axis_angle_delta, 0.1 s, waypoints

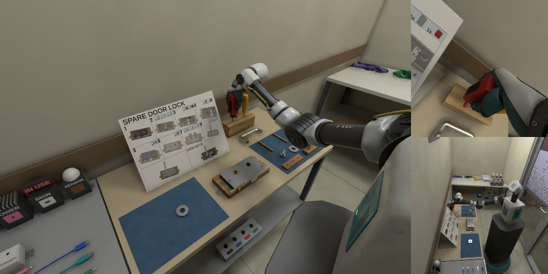R 614 -508 957, 0 0 -100, 96 -26 0, 35, tips 16 22 124, 22 72 125, 5 71 125, -10 41 58, -21 40 53. Base. Camera 152 266 1452, 51 -60 -61, -77 -63 -3

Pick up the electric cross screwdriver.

position: 0.2 -0.2 5.9; rotation: -0.97 0.13 -0.18 0.1; gripper: 2.1; thumb: 0.2 4.3 -1.8; index: -0.2 -2.8 -1.0; middle: 0.0 -2.5 -1.1; ring: 0.0 0.0 0.0; little: 0.0 0.1 -0.2
base: 0.0 0.0 0.0
